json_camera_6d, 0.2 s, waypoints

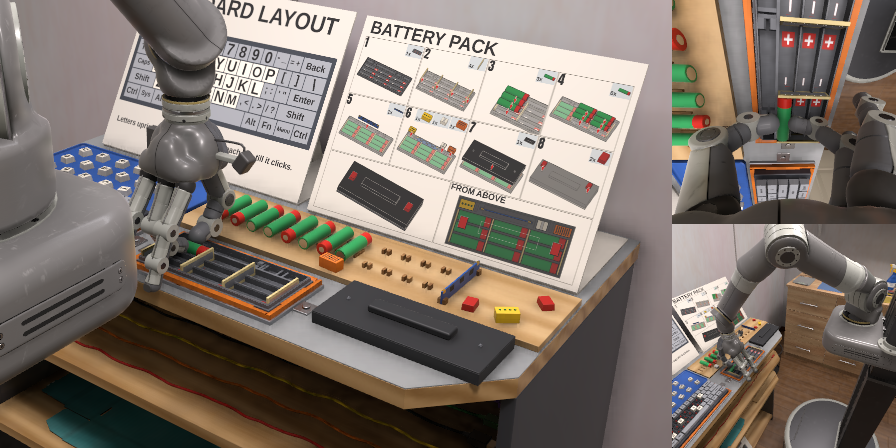R -194 29 1240, -4 92 39, -57 30 -77, 10, tips 0 -18 158, 30 98 175, 0 15 160, -30 101 174. Base. Camera 589, 2 -90 -43
{"arm": {"position": [-0.194, 0.029, 1.240], "rotation": [0.824, 0.257, -0.505, -0.565, 0.302, -0.768], "gripper": 0.010, "thumb": [0.000, -0.018, 0.158], "index": [0.030, 0.098, 0.175], "middle": [0.000, 0.015, 0.160], "ring": [-0.030, 0.101, 0.174]}, "base": [0.000, 0.000, 0.000]}

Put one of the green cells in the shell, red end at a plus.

{"arm": {"position": [-0.194, 0.029, 1.240], "rotation": [0.824, 0.257, -0.505, -0.565, 0.301, -0.768], "gripper": 0.014, "thumb": [0.000, -0.021, 0.158], "index": [0.030, 0.098, 0.175], "middle": [0.000, 0.017, 0.160], "ring": [-0.030, 0.100, 0.174]}, "base": [0.000, 0.000, 0.000]}
